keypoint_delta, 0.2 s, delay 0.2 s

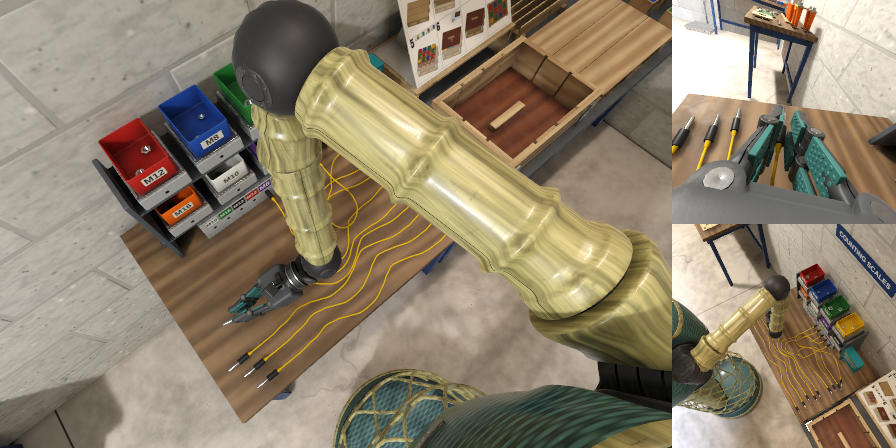R -229 893 175, -80 45 -40, -45 1 89, 12. Camera 984, -2 92 40, 100 2 0

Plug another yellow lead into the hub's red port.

R517485521469500572492500554
